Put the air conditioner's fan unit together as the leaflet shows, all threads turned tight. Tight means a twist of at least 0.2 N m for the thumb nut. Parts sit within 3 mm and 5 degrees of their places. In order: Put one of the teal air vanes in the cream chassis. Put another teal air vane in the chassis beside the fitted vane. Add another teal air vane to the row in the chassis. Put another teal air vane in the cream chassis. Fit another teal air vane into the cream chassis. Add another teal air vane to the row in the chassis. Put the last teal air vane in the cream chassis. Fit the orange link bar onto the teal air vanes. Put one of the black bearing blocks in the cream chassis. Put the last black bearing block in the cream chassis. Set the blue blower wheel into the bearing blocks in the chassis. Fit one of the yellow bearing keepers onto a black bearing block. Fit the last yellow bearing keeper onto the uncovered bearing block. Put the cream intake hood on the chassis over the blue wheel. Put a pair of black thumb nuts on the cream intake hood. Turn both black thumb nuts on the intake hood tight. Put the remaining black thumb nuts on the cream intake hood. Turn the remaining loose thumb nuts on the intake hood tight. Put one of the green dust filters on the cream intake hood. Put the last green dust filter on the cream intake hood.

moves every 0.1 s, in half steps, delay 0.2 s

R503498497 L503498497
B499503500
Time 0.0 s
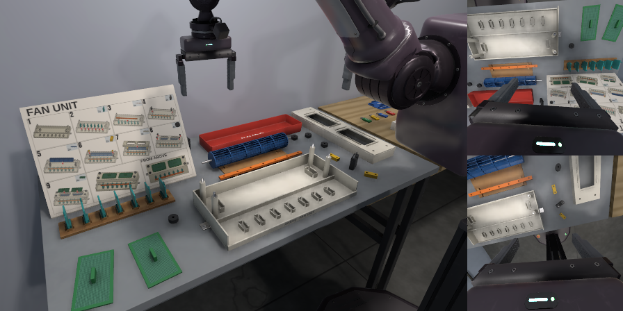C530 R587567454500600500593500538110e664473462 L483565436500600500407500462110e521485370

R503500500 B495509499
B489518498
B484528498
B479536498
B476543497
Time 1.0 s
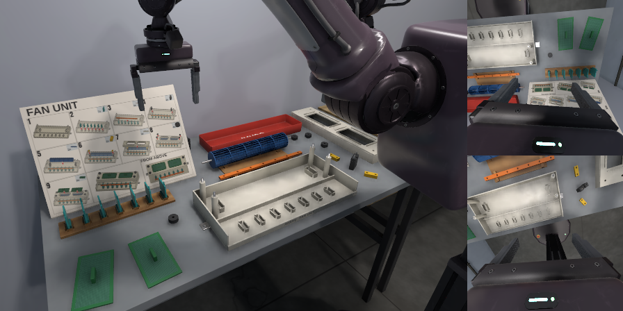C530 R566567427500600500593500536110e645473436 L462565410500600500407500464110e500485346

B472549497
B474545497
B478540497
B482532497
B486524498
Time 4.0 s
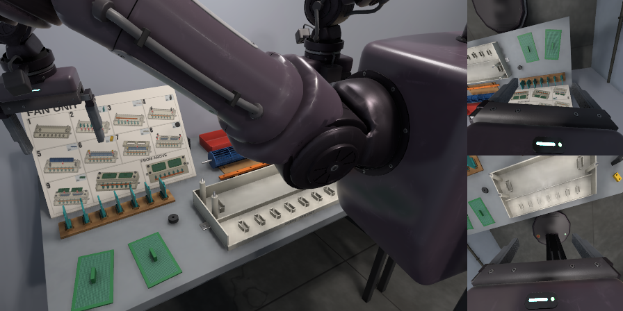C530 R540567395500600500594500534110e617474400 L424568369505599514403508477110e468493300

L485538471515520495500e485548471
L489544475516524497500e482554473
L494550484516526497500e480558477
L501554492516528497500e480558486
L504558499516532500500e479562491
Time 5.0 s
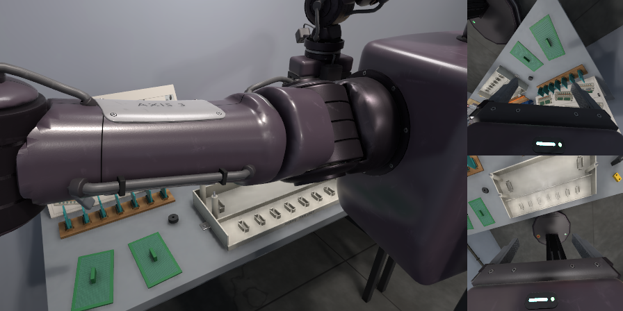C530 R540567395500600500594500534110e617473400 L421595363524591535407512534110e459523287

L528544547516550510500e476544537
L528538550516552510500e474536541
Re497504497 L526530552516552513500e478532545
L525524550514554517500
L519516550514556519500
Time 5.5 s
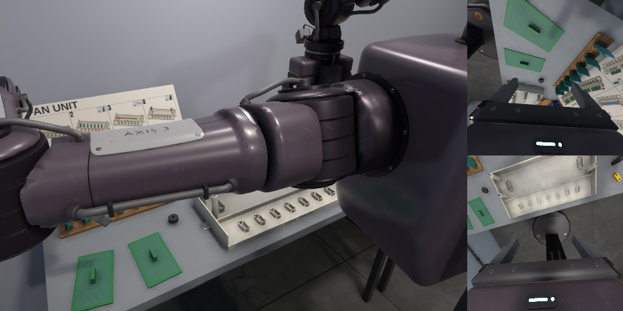C530 R540567395500600500594500534110e617474400 L428609376535587535432498574110e453536295

L515514545513558521500e485508553
L508508540512560524500e485504553
L502504533511564525500e488500553
Re494502500 L494500524508564528500e489480552
L486494520506562529500e495468546
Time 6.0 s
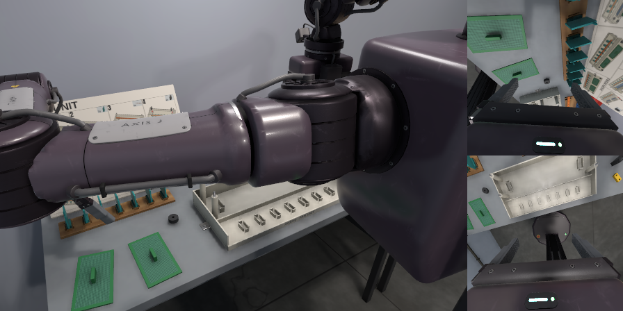C530 R540567395500600500594500534110e617473400 L431613389534590526484479596110e448540309

L478488514505566530500e494466545
L472482508502564530500e497468542
L471482504501554526500e500472540
L473482499498548523500e501474531
L472478498497544521500e502472527
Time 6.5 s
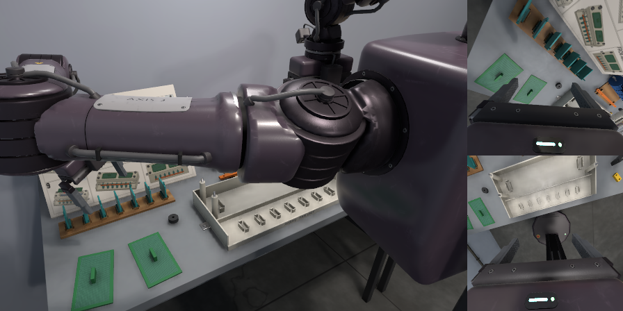C530 R540567395500600500594500534110e617473400 L426611393522597513544479587110e447534320

L473478497497538518500e502476527
L475476495496534517500e504474523
L476476494496530514500e504476520
L479476494496524511500e504480517
L483480493495520510500e503486516
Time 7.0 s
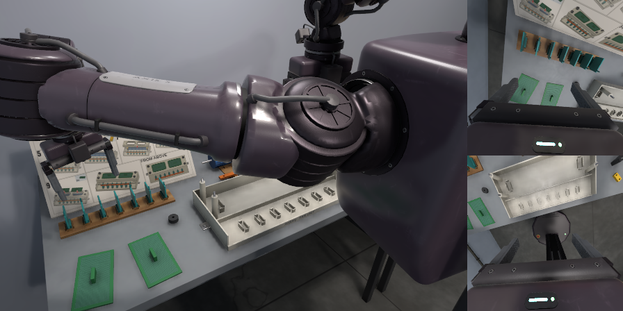C530 R540567395500600500594500534110e617473400 L417606393508600504577492564110e447526326

L488484495497516508500e502490514
L492488497498512507500e502490509
L495492497e502492509
L500494497498502501500
hold
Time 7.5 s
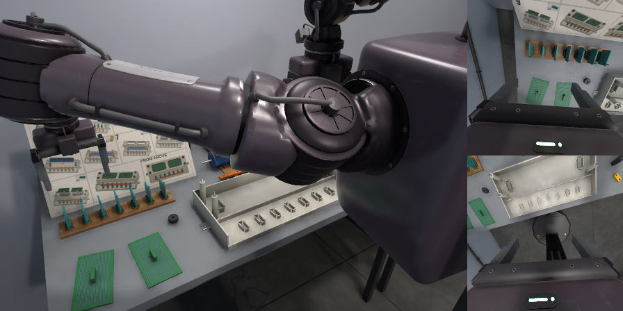C530 R540567395500600500594500534110e617473400 L413602392500600500586500551110e448523328

hold
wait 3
L505498496
hold
L506496498
L504496499
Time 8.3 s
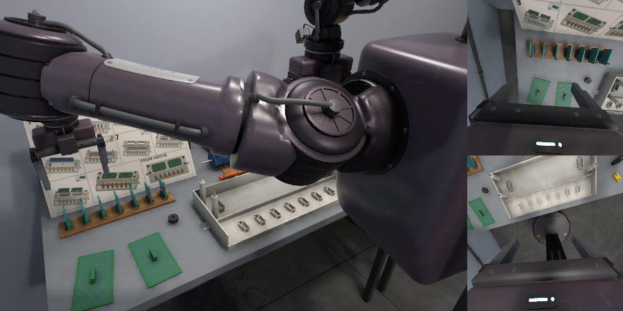C530 R540567395500600500594500534110e617473400 L413601392500600499586500550110e448522328

hold
L500500500501500502460
L490512501501500502460
L477526504500500500460
L464544510
L451556516501500502460
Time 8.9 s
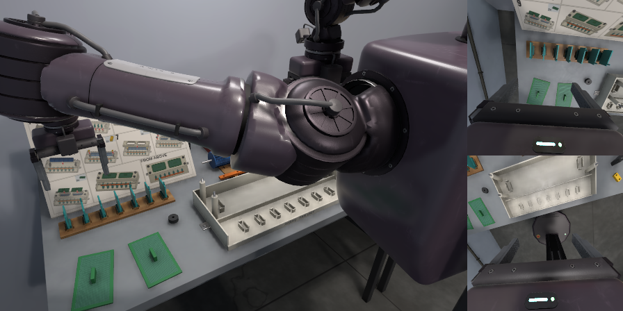C530 R540567395500600500594500534110e617474400 L412603392500600500586500550110e448523329

L445560516501500502460
L448556513501500502460e507544573
L464542510501500502464e508544559
L478528505e508532543
L491510502
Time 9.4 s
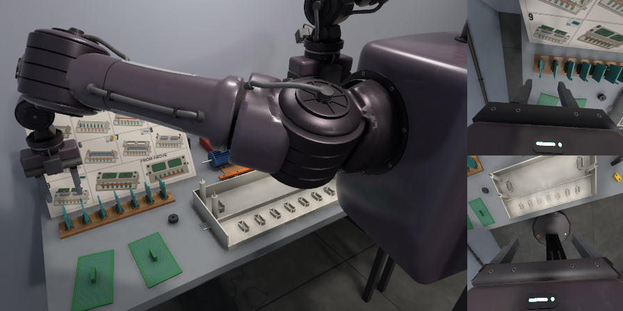C530 R540567395500600500594500534110e617473400 L398618396500600500586500551045e449529344

hold
L503496497
hold
L503500497
L504516499
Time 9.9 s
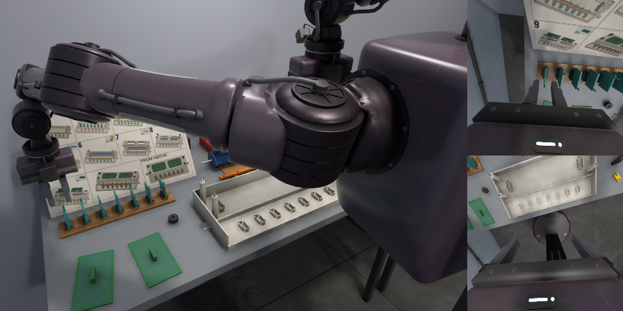C530 R540567395500600500594500534110e617473400 L395622397500600500586500551024e450533349

L503532500
L503540497
L504544499e507538518
L504540499
L503532497
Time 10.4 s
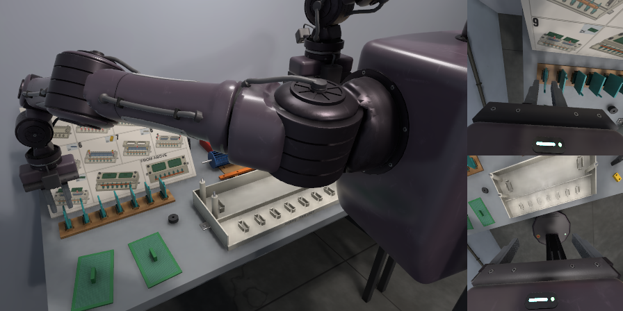C530 R540567395500600500594500534110e617473400 L395628397500600500586500551024e451536351

L503514497
hold
hold
L506498498500500500476
hold
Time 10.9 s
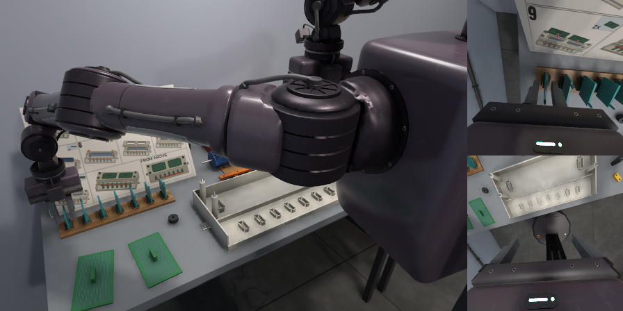C530 R540567395500600500594500534110e617473400 L394635397500600500586500551024e451541353

hold
L503496497
hold
hold
hold
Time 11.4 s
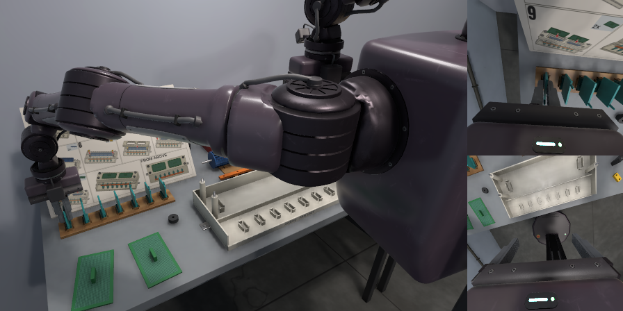C530 R540567395500600500594500534110e617473400 L394636397500600500586500551003e451541353

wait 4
L506496498
hold
hold
R506500500500502500500 L503494497
R515506511500508500500 L503476497
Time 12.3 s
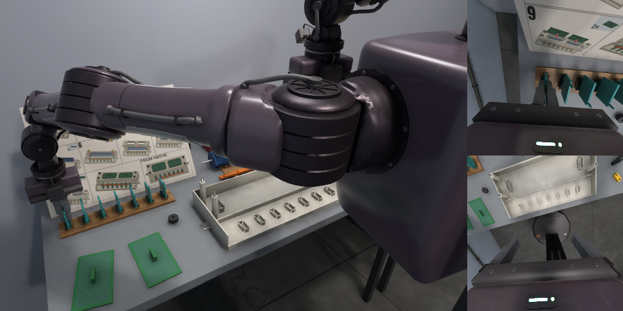C530 R540567395500600500594500534110e617473400 L395635397500600500586500551003e451541353

R531516526500516500500 L506454498
R549528545500528500500 L511426498
R562536560501538502500 L523408496
R570538566501542502500 L554420495
R570540566500542500500 L587446496
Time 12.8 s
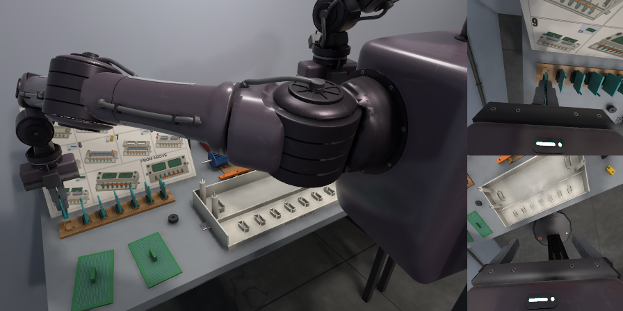C530 R548571403500600500598500518110e622475404 L395623398500600501586500551003e450536349

R569540567500544500500 L601470497
R567540569500544500500 L607486498
R569542570502542499500 L612492498
R570542569502542499500 L612492498
R572540568503542500500e552548532 L611492500e501498483
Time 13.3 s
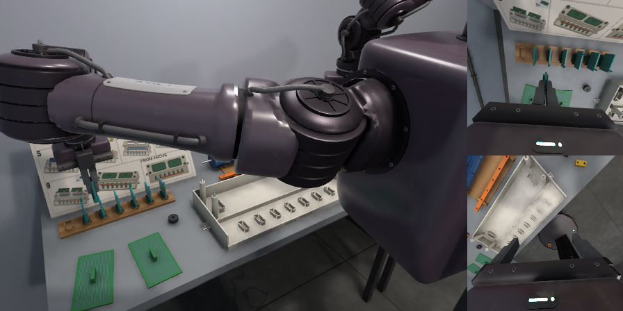C530 R566583422500600499597500477110e636482413 L420613397499600501586500551003e447530331

R569540567501544502500e557566541 L612492498e502494490
R569540567500544500500e555574540 L612490498e500494500
R570540569502542499500e548560525 L611492500e501494510
R569542567502542499500e544554517 L612492498e501486520
R569540567502542499500e540554513 L611492497e502476527
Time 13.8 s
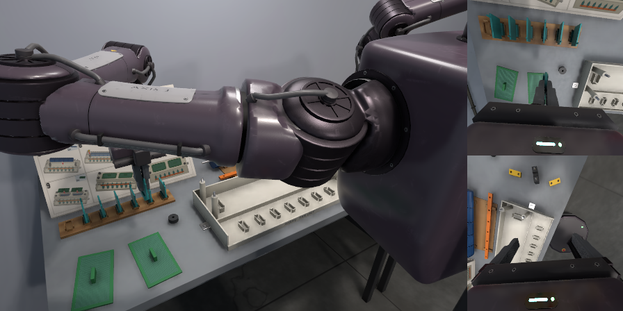C530 R585595441500600499579500439110e652496422 L450611397499600501586500551003e447530324

R569540567500542500500 L609492498e504476536
R569540567501544502500 L609492498e508472546
R567540566503542500500e526546506 L609492498e514464556
R562538563502538499500e518546508 L607498498e515468564
R549528548500530500500 L597524499
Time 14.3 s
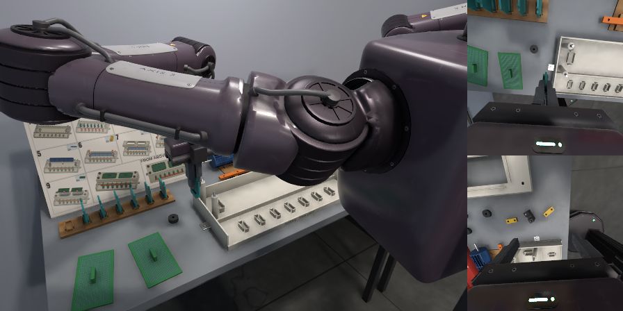C530 R604606461500600500548500412110e663509424 L480609397499600500586500551003e448525331

R532516531500520500500 L582552498
R515508514502510499500 L570570498
L556576497
L534566497
L514546498
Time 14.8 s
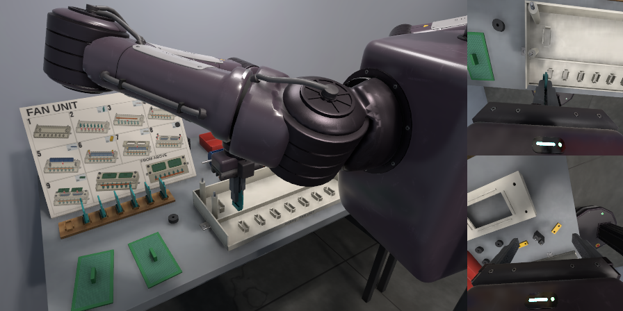C530 R614613470500600500529500404110e667517425 L504621397500600500586500551003e452522350

L504524499
hold
hold
hold
hold
hold
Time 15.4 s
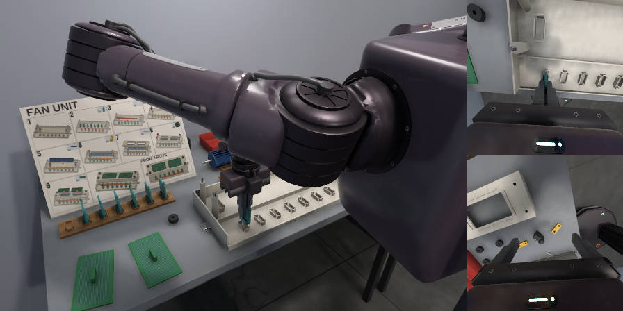C530 R614612470500600500529500404110e667517425 L507630397500600501586500551003e454527357

R499496496 L496500498
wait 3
L499500498
L500504500
L500506500
L500508500501502502500
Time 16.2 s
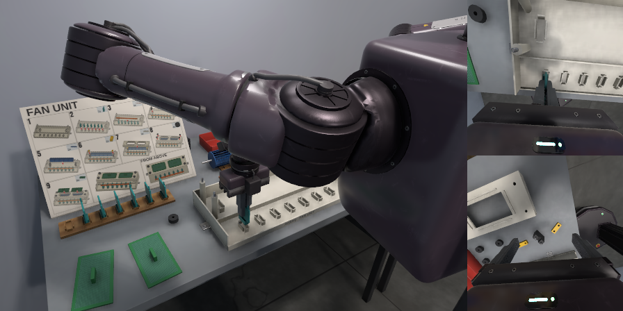C530 R613612470500600500529500404110e667516425 L506630397500600501586500551003e454527357

L502508499
L502508499
L499508498
L499508498
L500508497
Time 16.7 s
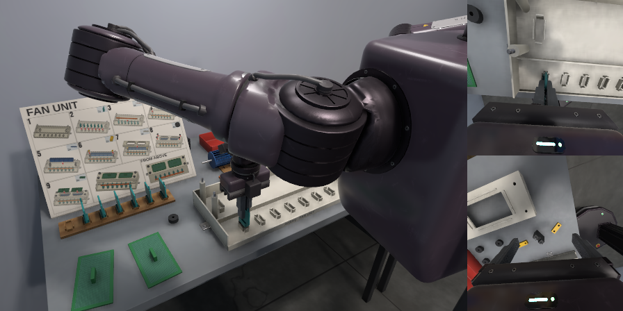C530 R613612470500600500529500404110e667516425 L506632398499600501587500550003e454529358

L500508497
L499510498
L499510498
L499506498
L499502498500500500500
